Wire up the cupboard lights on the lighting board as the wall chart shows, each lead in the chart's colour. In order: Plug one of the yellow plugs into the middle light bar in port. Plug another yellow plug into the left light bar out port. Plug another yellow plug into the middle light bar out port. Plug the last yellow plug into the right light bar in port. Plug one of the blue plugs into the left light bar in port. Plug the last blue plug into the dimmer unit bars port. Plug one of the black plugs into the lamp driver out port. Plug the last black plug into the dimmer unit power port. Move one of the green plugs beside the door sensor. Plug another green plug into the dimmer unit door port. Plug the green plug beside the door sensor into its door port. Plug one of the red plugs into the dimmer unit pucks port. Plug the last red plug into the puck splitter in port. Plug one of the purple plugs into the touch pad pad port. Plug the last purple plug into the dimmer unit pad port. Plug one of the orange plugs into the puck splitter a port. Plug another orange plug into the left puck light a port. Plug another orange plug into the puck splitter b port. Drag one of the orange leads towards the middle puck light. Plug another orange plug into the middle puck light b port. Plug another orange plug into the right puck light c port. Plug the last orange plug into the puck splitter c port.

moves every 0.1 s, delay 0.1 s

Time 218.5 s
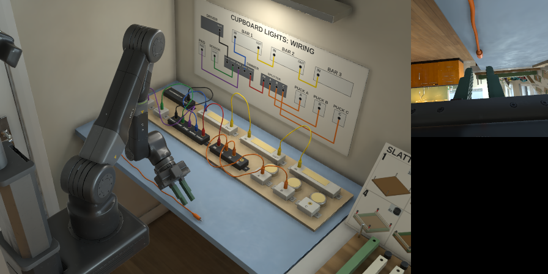C538 R492795543556556438574500567021e457673587

R513515485
R513517484501499500500
R510516488
R506513492
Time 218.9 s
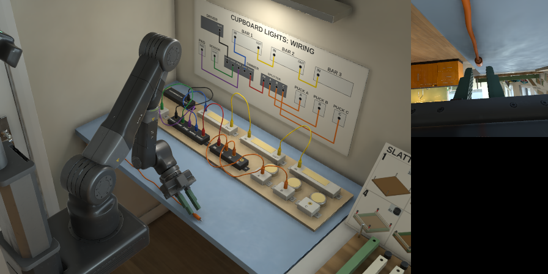C538 R497802537556556439574500567021e469679585

R503509496
hold
hold
hold
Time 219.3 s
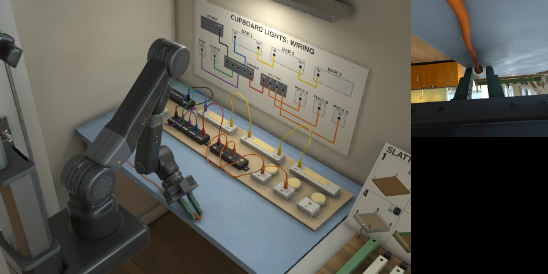C538 R499805536556556439574500567021e475683585

R499500499500500500479
hold
hold
hold
hold
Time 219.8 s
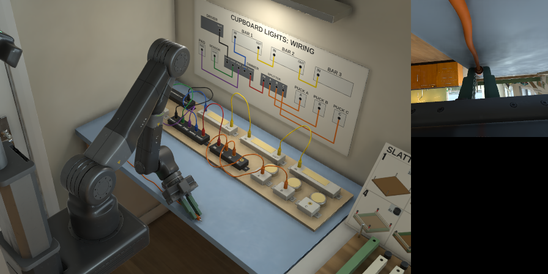C538 R499805536556556439574500567011e475684585

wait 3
R507489500
R515479500501501501500
R523474500506505505500
R531473500510509508500
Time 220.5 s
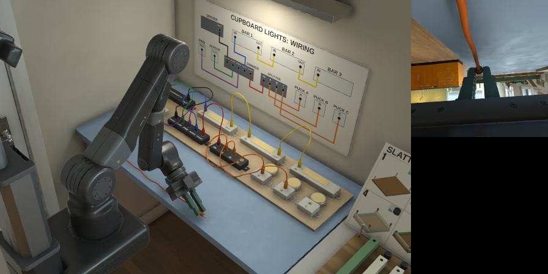C538 R503800536554558439575500566011e475678580

R541475500516514511500
R549479501520517513500
R551484501523519513500
R550487500524519512500
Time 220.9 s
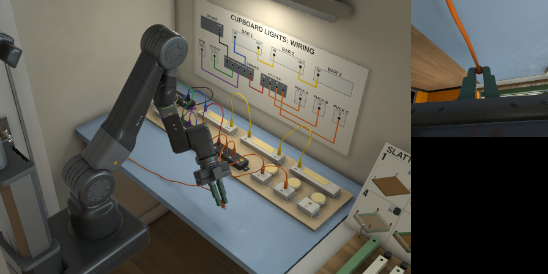C538 R522790536529580448588500548011e475659557

R548490499525519510500
R545491498527519508500
R544492498528519506500
R544492498528519504500
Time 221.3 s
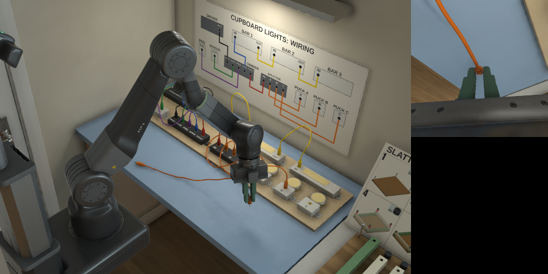C538 R543786536505598479598500520011e481657541

R543494497528519502500
R544494496528520500500
R545495495529520498500
R548496497529520496500
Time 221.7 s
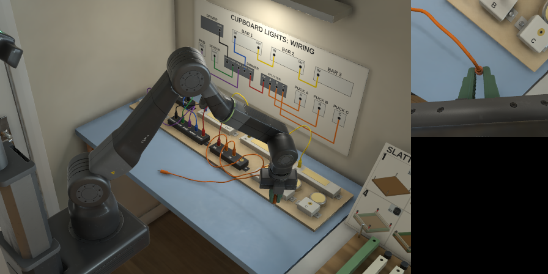C538 R563783534502598519600499491011e492662528

R550499506527519494500
R551503516524517493500
R543508524515511495500
R532511526507505498500
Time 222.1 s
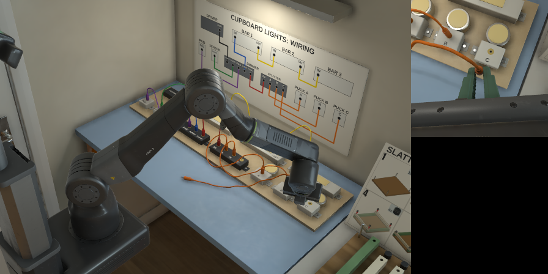C538 R585784538519584551594500465011e502671517

R518514521
R508516513
R501511506
R499504502
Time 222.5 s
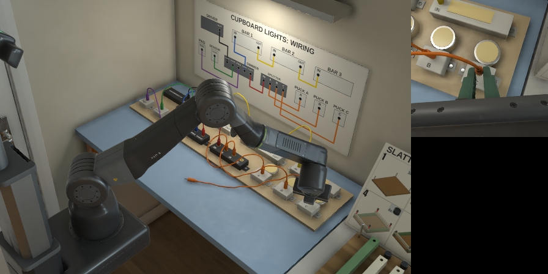C538 R593790545521582554593500463011e509680520

hold
hold
hold
hold
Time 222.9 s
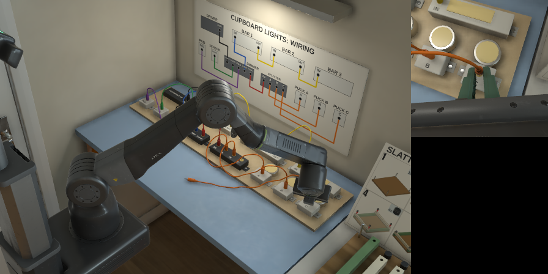C538 R593790546521582553593500463011e510681520

R497498501
hold
hold
hold
R499501500499500500500
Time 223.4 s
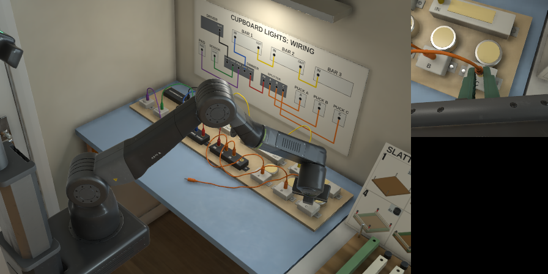C538 R593790546521582553593500463011e509680520

R499503500
R499504500499500500500
R499504500
R498503500
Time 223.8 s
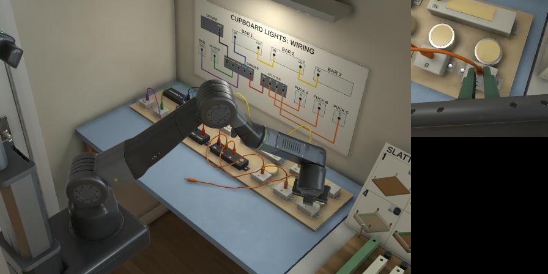C538 R593792546520583552593500463011e510681521

R498503500
R499504500
R499506500
R498507500
